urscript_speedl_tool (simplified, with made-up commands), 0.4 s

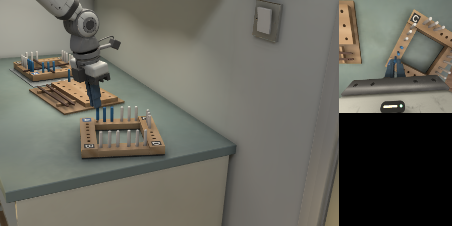R -181 421 1148, 13 98 12, 70 -1 -72, 6. Base. Camera 1303, 2 36 93, 100 -5 0

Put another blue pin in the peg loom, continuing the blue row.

speedl(in_tool([-0.004, -0.003, 0.015, 0.00, 0.00, 0.00]), a=5)
rq_move(255)
set_base([0.000, 0.000, 0.000])
